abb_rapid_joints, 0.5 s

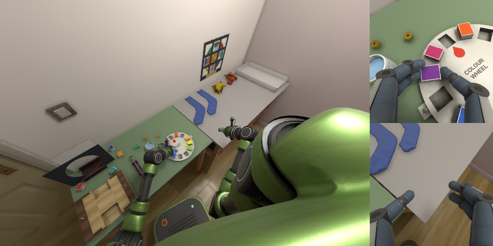R joints 54 -11 130 44 -94 61, 401 -499 942, 52 -48 -71, -51 -84 19, 60, tips 0 -39 145, 12 38 147, -12 38 147. L joints -34 0 99 29 -60 74, 524 -91 823, 69 -15 -70, -40 -89 -20, 27, tips 0 23 144, 12 -19 145, -12 -23 146. Torso joints 612. Base. Camera 100 -34 1610, 55 -27 -79, -43 -90 0
T_ROB_R: MoveAbsJ [53.9,-10.8,130.2,43.6,-94.0,60.7], vmax, fine, tool0;
T_ROB_R: g_MoveTo 60.0;
T_ROB_R: Set_thumb [0.0,-39.0,145.4];
T_ROB_R: Set_index [11.5,38.1,146.6];
T_ROB_R: Set_middle [-11.5,38.1,146.6];
T_ROB_L: MoveAbsJ [-34.1,-0.1,99.1,29.0,-59.7,73.5], vmax, fine, tool0;
T_ROB_L: g_MoveTo 26.9;
T_ROB_L: Set_thumb [0.0,22.9,144.5];
T_ROB_L: Set_index [11.5,-18.9,145.2];
T_ROB_L: Set_middle [-11.5,-23.2,146.4];
Set_torso [611.6];
Set_base [0.0,0.0,0.0];

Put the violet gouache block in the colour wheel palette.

T_ROB_R: g_MoveTo 59.7;
T_ROB_R: Set_thumb [0.0,-38.7,145.5];
T_ROB_L: MoveAbsJ [-34.1,-0.1,97.8,29.4,-58.5,72.8], vmax, fine, tool0;
T_ROB_L: g_MoveTo 23.2;
T_ROB_L: Set_thumb [0.0,21.9,144.5];
T_ROB_L: Set_index [11.5,-18.6,145.1];
T_ROB_L: Set_middle [-11.5,-20.3,145.4];
